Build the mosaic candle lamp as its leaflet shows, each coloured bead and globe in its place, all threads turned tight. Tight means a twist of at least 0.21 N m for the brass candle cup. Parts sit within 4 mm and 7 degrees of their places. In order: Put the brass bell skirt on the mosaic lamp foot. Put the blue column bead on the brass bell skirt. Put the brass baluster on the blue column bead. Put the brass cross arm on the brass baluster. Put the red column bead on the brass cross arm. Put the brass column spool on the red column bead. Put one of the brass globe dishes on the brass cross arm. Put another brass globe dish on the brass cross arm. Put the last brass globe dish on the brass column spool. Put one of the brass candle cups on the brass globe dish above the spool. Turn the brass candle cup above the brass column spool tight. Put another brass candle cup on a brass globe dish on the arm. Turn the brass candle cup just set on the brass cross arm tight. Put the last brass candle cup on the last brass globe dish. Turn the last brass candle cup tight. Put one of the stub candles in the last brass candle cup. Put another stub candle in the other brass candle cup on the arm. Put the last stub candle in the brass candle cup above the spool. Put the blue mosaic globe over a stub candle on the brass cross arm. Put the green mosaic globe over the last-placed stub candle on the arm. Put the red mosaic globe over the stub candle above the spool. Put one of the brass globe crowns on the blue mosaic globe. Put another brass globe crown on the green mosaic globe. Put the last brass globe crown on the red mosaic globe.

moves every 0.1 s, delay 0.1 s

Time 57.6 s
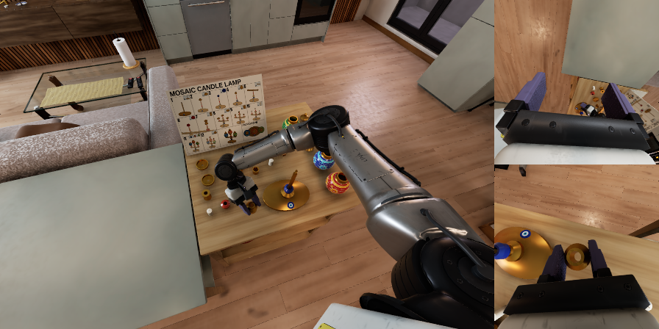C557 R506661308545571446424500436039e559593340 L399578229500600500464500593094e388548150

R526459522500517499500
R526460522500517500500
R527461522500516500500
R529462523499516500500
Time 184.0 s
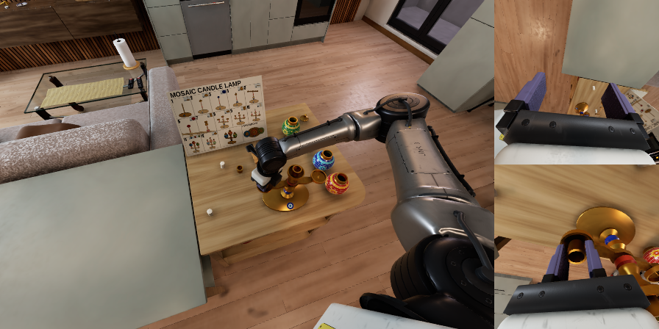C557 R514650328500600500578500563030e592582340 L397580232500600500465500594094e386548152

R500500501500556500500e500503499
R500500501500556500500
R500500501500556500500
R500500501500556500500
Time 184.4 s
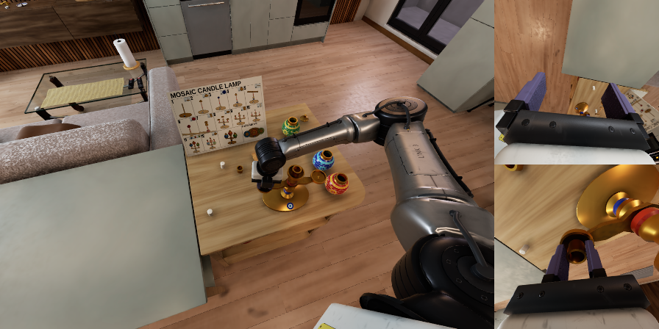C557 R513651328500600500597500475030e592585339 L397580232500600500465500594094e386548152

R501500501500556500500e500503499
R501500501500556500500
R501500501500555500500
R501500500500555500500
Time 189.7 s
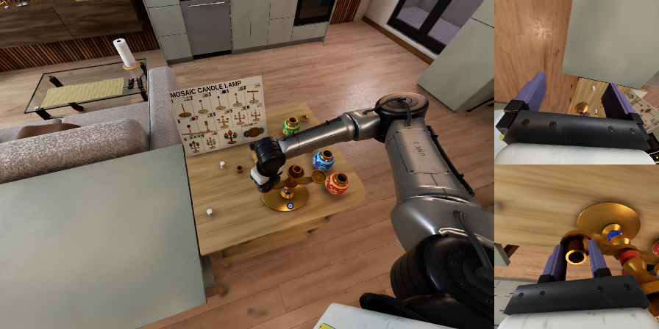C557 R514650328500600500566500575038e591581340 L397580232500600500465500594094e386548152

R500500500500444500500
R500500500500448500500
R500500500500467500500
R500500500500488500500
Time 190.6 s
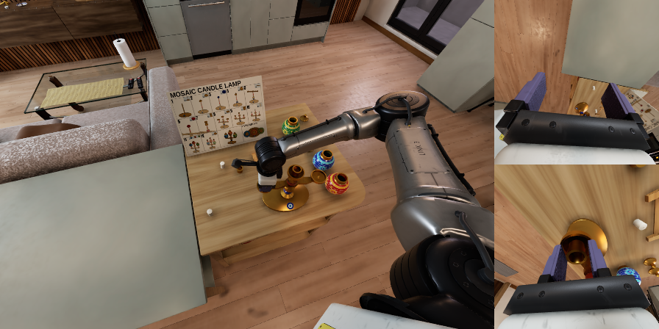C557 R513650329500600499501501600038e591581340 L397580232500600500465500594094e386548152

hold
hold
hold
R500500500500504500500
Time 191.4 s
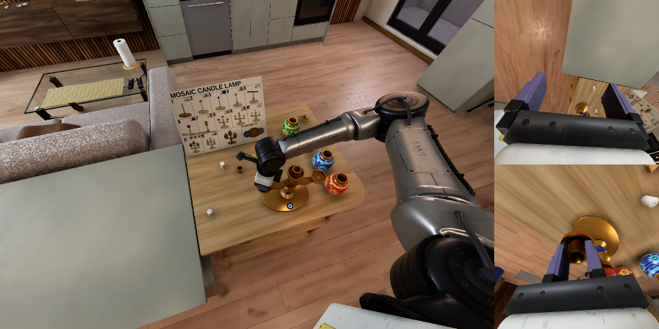C557 R513651329500600499543501590029e591581340 L397580232500600500465500594094e386548152

R500500500500556500500
R500500500500556500500e501500500
R500500500500556499500
R500500500500556499500
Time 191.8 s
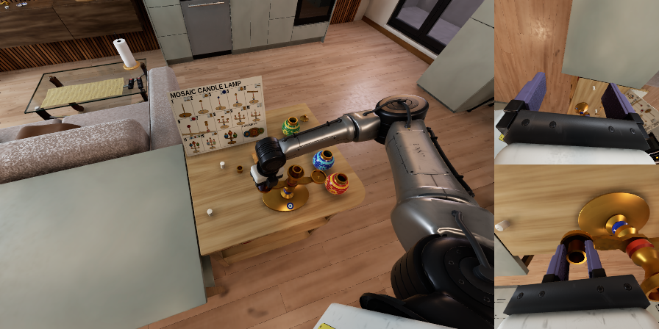C557 R513651329500600500596500529029e592583340 L397580232500600500465500594094e386548152

R501500500500556500500
R501500500500556500500
R501500500500556500500
R501500500500556500500
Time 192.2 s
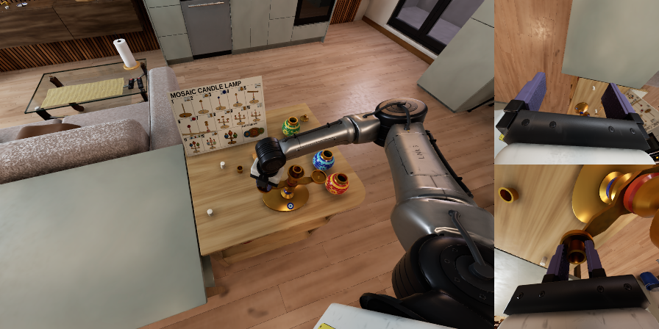C557 R514651329500600500580501440029e593585339 L397580232500600500465500594094e386548152

R501500500499556500500e500502499
R501500500499557500500
R501500500499556499500
R501500500500556499500
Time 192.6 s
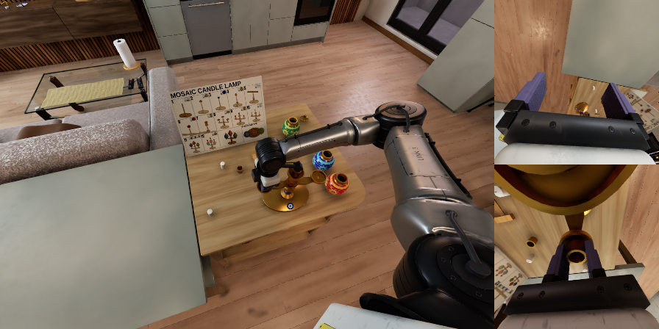C557 R513651329500600500510500401029e593587339 L397580232500600500465500594094e386548152

R501500500500556500500e501503499
R501500500500556500500
R501500500500556500500
R501500500500556500500
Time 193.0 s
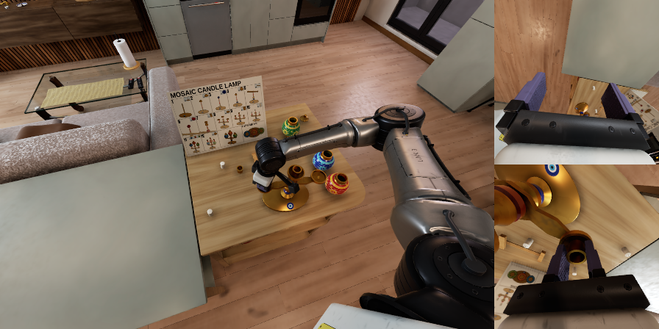C557 R513651329500600500442500419029e593588338 L397580232500600500465500594094e386548152

R501500500499556500500e501502499
R501500500499556500500
R501500500500556500500
R500500500500556500500
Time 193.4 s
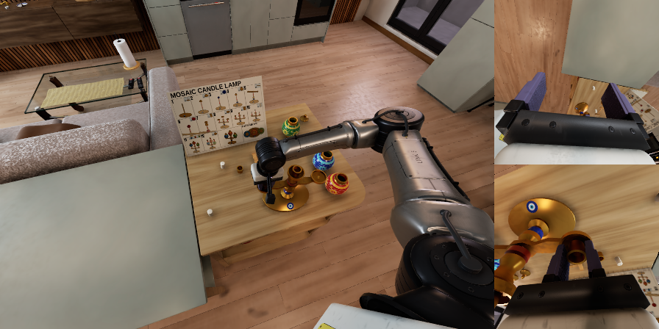C557 R514651329500600500400500499029e594591337 L397580232500600500465500594094e386548152

R500500500500556500500
R501500500500557500500e501502499
R501500500500556500500
R501500500500552500500
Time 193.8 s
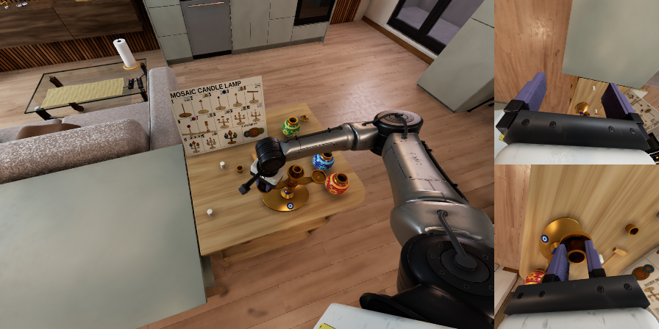C557 R513651329500600500432500573029e594592337 L397580232500600500465500594094e386548152

R501500500500533500500
R500500500500512500500
hold
hold
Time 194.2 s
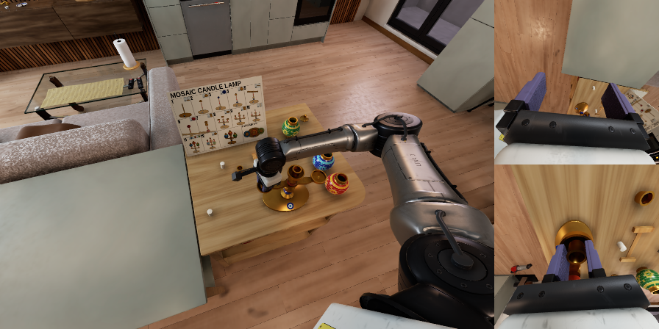C557 R513651329500600500456500590029e594593337 L397580232500600500465500594094e386548152

R501500500500500500510
R501500500500500500509
hold
hold
R500500500500496500500
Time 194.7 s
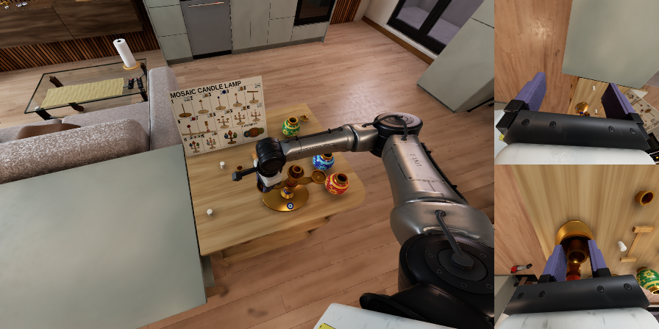C557 R514651329500600500456500590039e594593336 L397580232500600500465500594094e386548152

R499500500500477500500
R499500500500456500500
R500500500500446500500e498492503
R500500500500444500500
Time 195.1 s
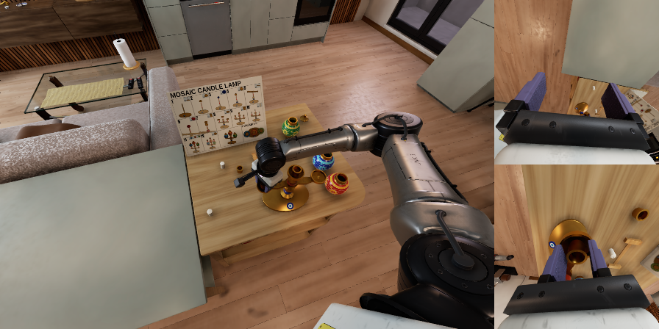C557 R513651328500600500422500563038e594592337 L397580232500600500465500594094e386548152

R500499501500444500500
R500500500500444500500
R500500500500444500500
R500500500500444500500
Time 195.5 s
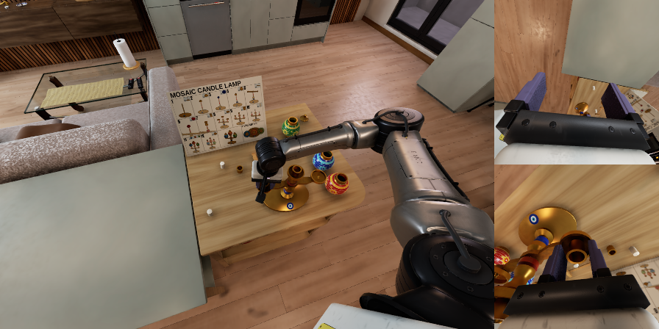C557 R514651329500600500401500485038e594590338 L397580232500600500465500594094e386548152

R500500500500444500500e499494502
R500500500500444500500
R500500500500444500500
R500500500500444500500
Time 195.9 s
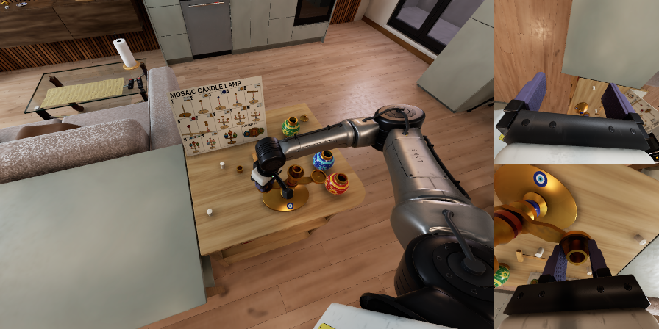C557 R514651329500600500444500417038e593588338 L397580232500600500465500594094e386548152

R500500500500444500500
R500500500500444500500e499494502
R500500500500445500500
R500499500500444500500
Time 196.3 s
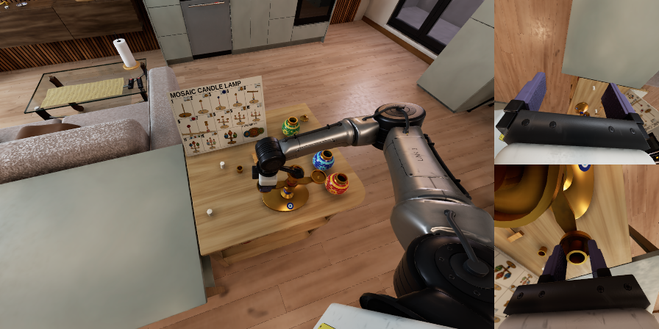C557 R514651329500600500513500401038e593587339 L397580232500600500465500594094e386548152

R500500500500444500500
R500500499500444501500e499495501
R500500500500444501500
R500500500500444500500
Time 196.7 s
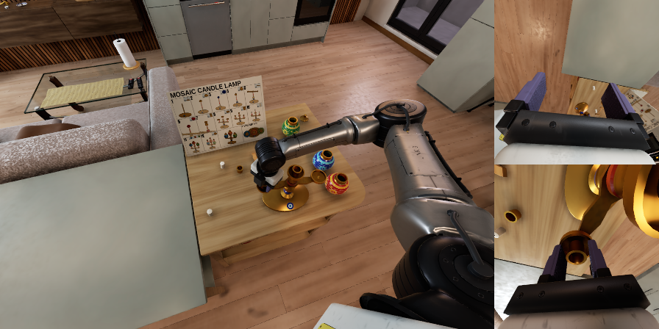C557 R514651328500600500588500452038e592584339 L397580232500600500465500594094e386548152

R500500500500444500500
R500500500500444500500e498493502
R500500500500444500500
R500500500500444500500
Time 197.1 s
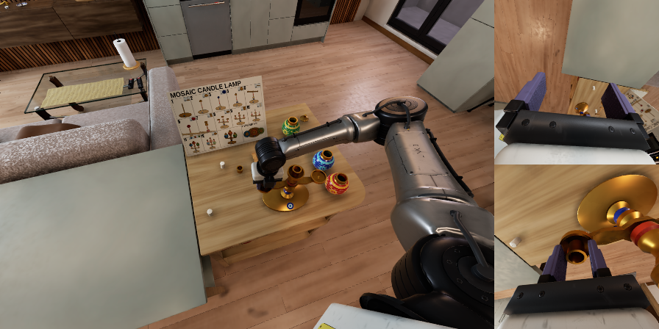C557 R514651329500600500595500532038e591582340 L397580232500600500465500594094e386548152

R500500500500444501500
R500500500500444501500
R500500500500444500500
R500499500500448500500e498493502
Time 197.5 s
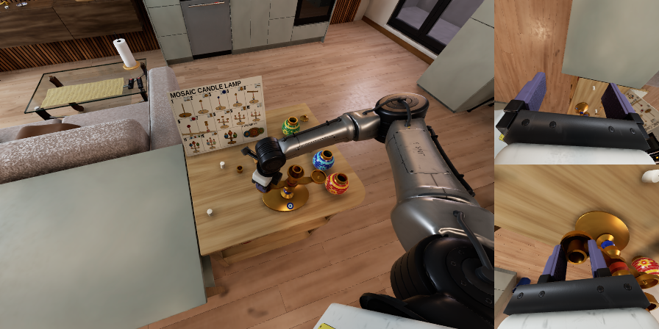C557 R514651329500600500549501587038e591582340 L397580232500600500465500594094e386548152

R500500500500467500500
hold
R500500500500498500500
hold
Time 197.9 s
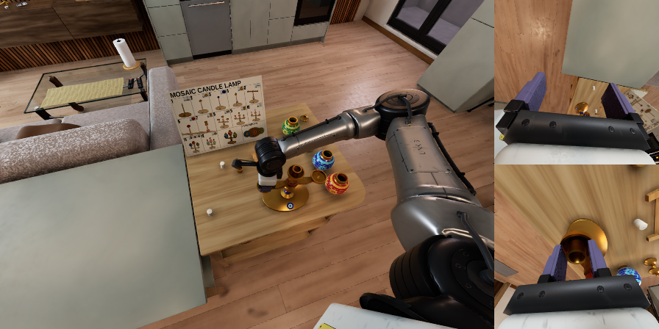C557 R515651326500600500501500600038e592580338 L399580229500600500464500593094e388548149

hold
R500500500500501500462
hold
hold
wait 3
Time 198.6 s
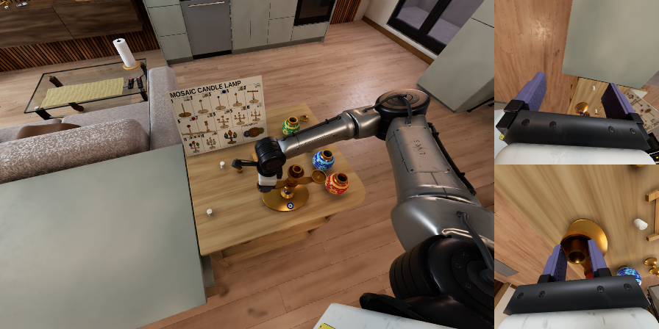C557 R514650328500600500501500600038e591580341 L397580232500600500465500594094e386548152

hold
hold
R500500500500503500500
R500500500500523500500
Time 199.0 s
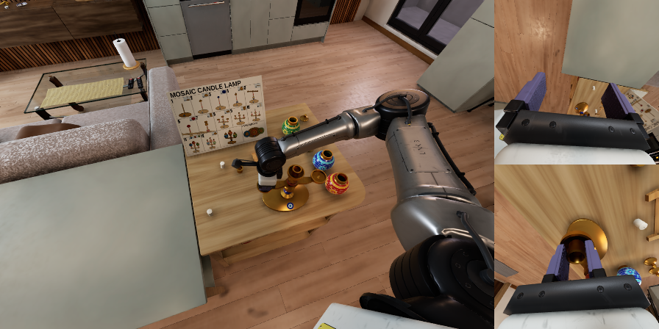C557 R514650329500600500502500600029e591580341 L397580232500600500465500594094e386548152

R500500500500544500500
R500500500500554500500
R500500500500555500500
R500500500500556500500
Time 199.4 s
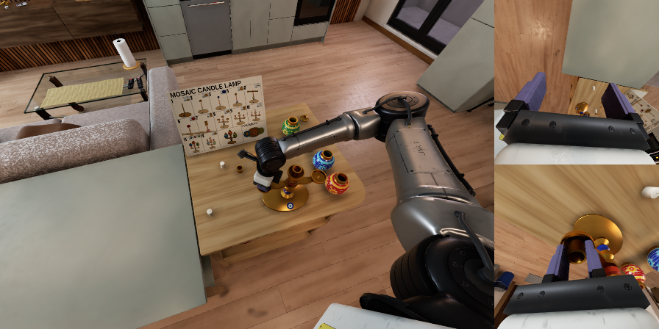C557 R514650328500600500552500585029e591581340 L397580232500600500465500594094e386548152

R500500500500556500500e501503499
R500500501500556500500
R500500501500556500500
R501500500500556500500
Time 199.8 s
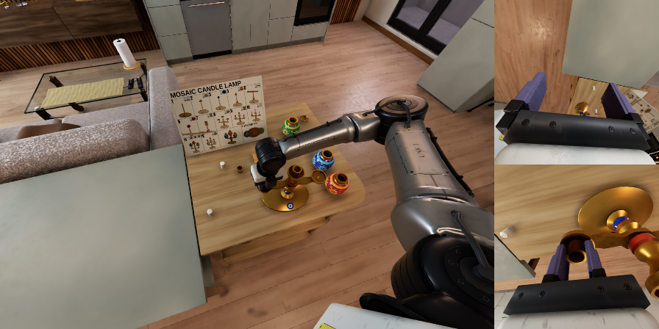C557 R513651329500600500600500509029e592584339 L397580232500600500465500594094e386548152

R501500500500556500500e500502499
R501500500500556500500
R500500500499556500500
R500500500499556500500
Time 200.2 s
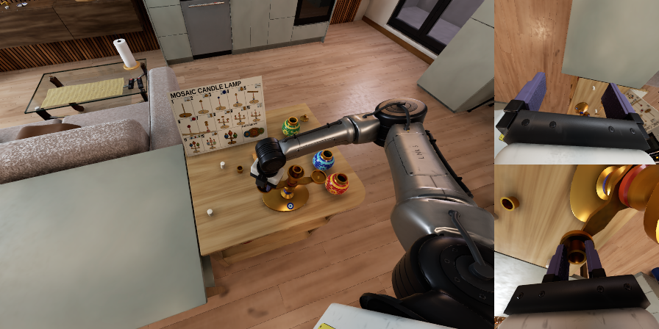C557 R514651329500600500574501433029e593586339 L397580232500600500465500594094e386548152

R501500500500556500500
R501500500500556499500e500501500
R501500500499556499500
R500500500499556500500
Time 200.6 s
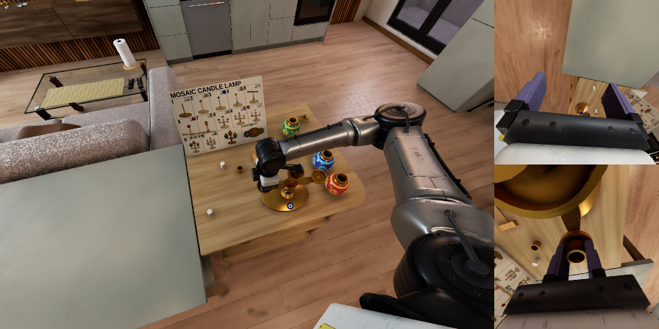C557 R514651329500600500500500400029e593587339 L397580232500600500465500593094e386548152

R500500500500556500500
R500500500500556500500
R500500500500556500500
R500500500500556500500e501503499
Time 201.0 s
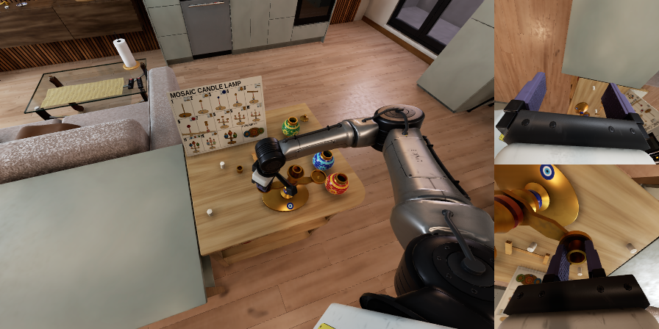C557 R513651329500600500426500432029e593590338 L397580232500600500465500594094e386548152

R500500500500556500500
R500500500500557500500
R501500500500556500500
R501500500500556500500e501502499
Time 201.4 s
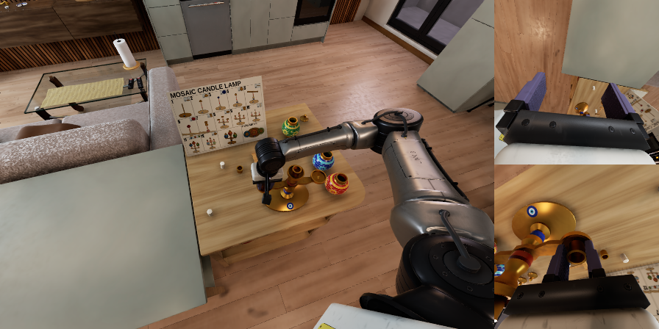C557 R513651329500600500400500509029e594592337 L397580232500600500465500594094e386548152

R501500500500556500500
R500500500500556500500
R501500500500552500500
R501500500500533500500
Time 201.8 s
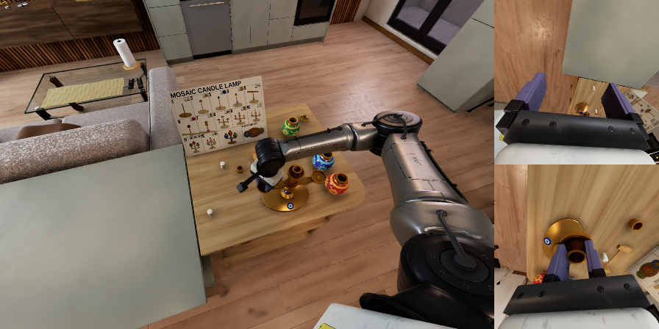C557 R513651329500600500439500579029e594593337 L397580232500600500465500594094e386548152

R501500500500512500500
hold
R501500500500500500500
R501500500500500500510
R501500500500500500509
hold
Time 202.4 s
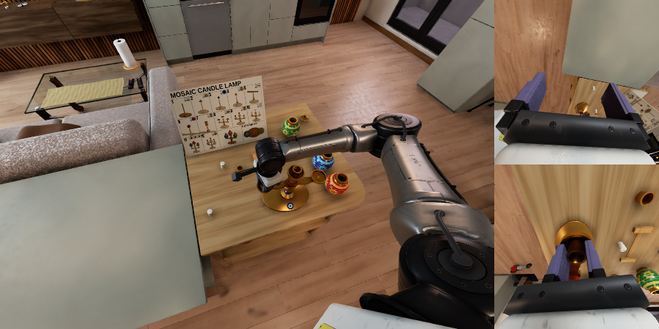C557 R513651329500600500456500590029e594594336 L397580232500600500465500594094e386548152

hold
hold
hold
R499500500500496500500
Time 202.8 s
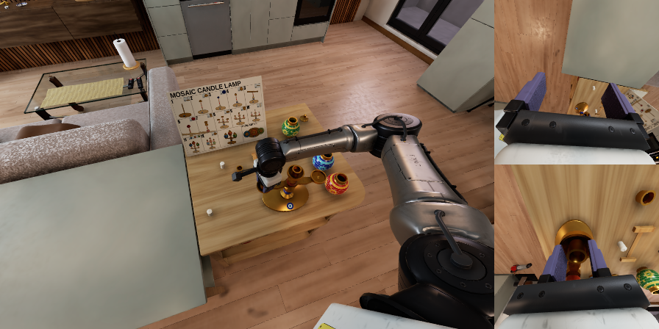C557 R514651329500600500456500590038e594594336 L397580232500600500465500594094e386548152

R499500500500477500500e499495502
R500500500500456500500
R500499501500446500500
R500500500500445500500
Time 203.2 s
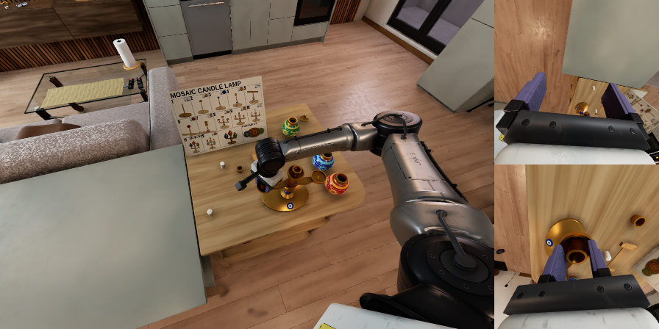C557 R514651329500600500416500554038e594592337 L397580232500600500465500594094e386548152

R500500500500444501500
R500500500500444500500e499494502
R500500500500444500500
R499499500500444500500
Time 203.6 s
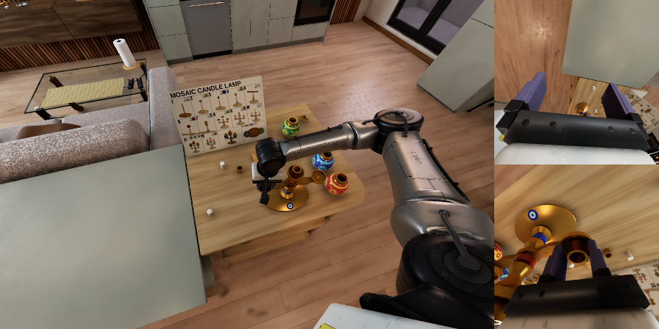C557 R514651329500600500403500475038e593590338 L397580232500600500465500594094e386548152

R500500500500444500500
R500500500500444500500
R500500500500444500500e498492503
R500500500500444500500
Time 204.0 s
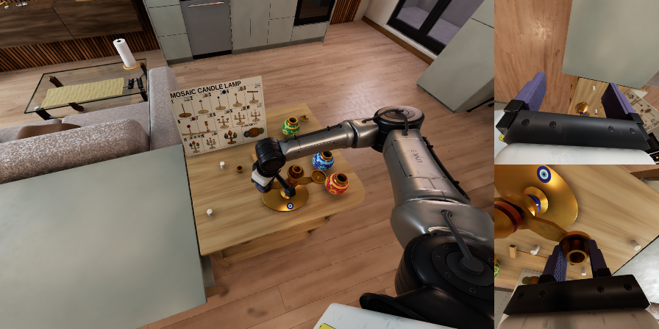C557 R514651328500600500453500411038e593588338 L397580232500600500465500594094e386548152

R500499500500444500500
R500500500500444500500
R500500500500444500500
R500500500500444500500
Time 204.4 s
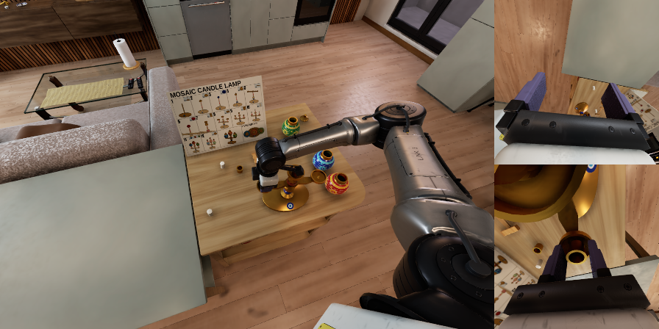C557 R514651329500600500534500406038e593586339 L397580232500600500465500594094e386548152

R500500500500444500500e499493502
R500500500500445500500
R500500500500445501500
R500500500500444501500
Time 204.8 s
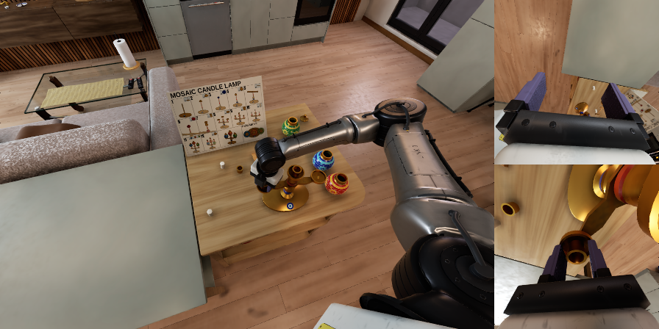C557 R513651329500600499592500461038e592585339 L397580232500600500465500594094e386548152

R500500500501444500500
R500500500501444500500
R500500500500444500500e498493502
R500500500500444500500
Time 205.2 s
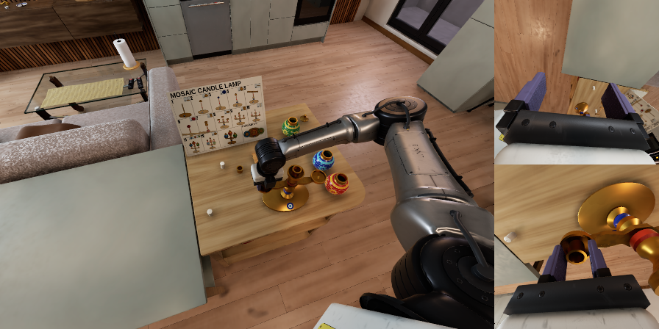C557 R514651328500600500591500542038e592583340 L397580231500600500465500594094e386548152

R500499500500444500500
R500500500500444500500
R500500500500444500500
R500500500500448500500
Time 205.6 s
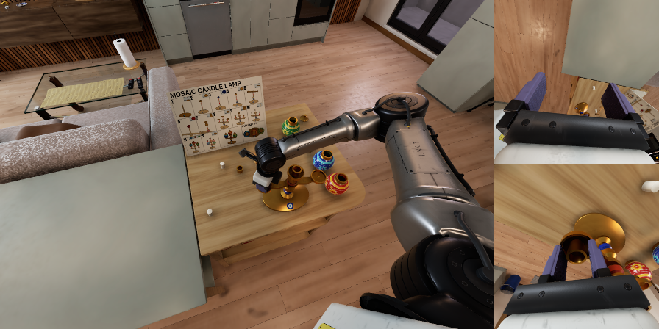C557 R513651329500600500530500595038e591581340 L397580232500600500465500594094e386548152

R500500500500467500500
R500500500500488500500
hold
hold
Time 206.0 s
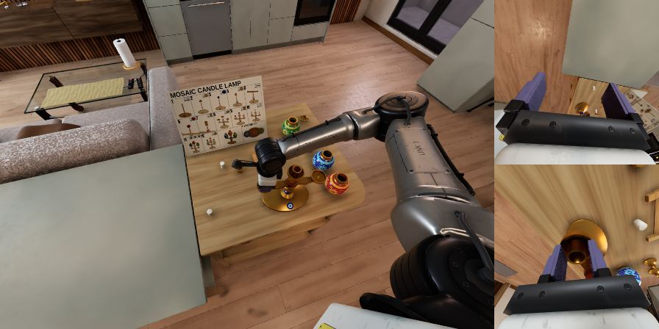C557 R514651328500600500501500600038e591581340 L397580232500600500465500594094e386548152

R500500500500500500462
hold
hold
hold
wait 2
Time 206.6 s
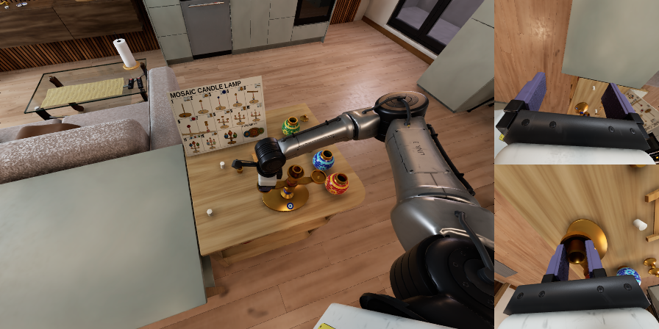C557 R514651329500600500501500600030e591581340 L397580232500600500465500594094e386548152

R500500500500513500500
R500500500500535500500e500500500
R500500500500550500500
R500500500500555500500
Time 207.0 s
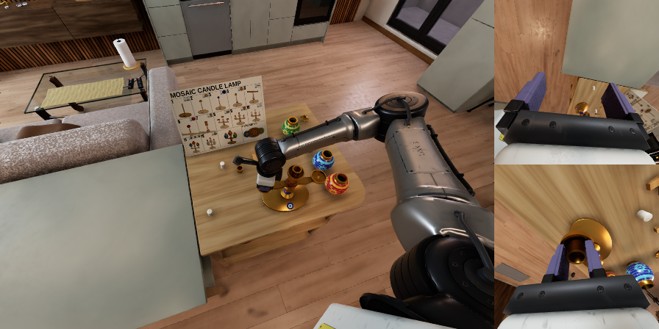C557 R513651329500600500534500594030e591581340 L397580232500600500465500594094e386548152

R500500500500556500500
R500500500500556500500
R500500500500556500500e501500500
R500500500500556500500
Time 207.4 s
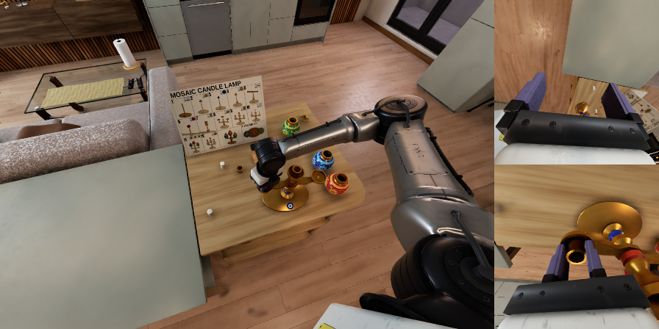C557 R513651328500600500592500539030e591583340 L397580232500600500465500594094e386548152

R500500500500556500500
R500500500500556500500
R501500500500556500500
R501500500500557500500
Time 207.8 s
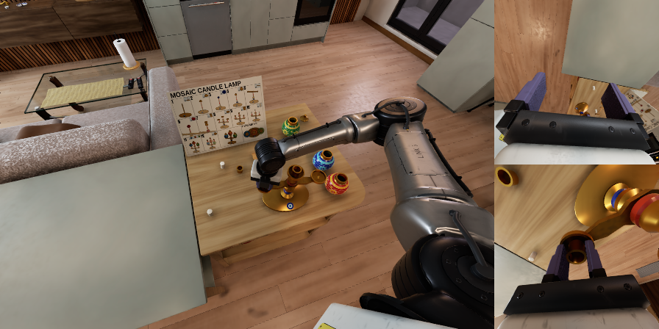C557 R513651328500600500591500458030e592585339 L397580232500600500465500594094e386548152

R501500500500556500500
R501500500500556500500e501500500
R501500500500556500500
R501500500500556500500
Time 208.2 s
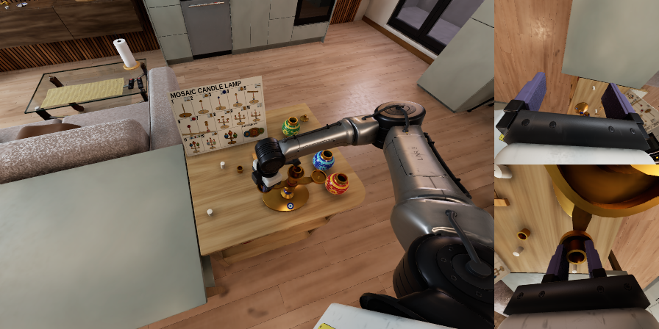C557 R513651329500600500540500408030e592586339 L397580232500600500465500594094e386548152

R501500500500556500500
R501500500500556500500
R501500500500556500500
R501500500500556500500
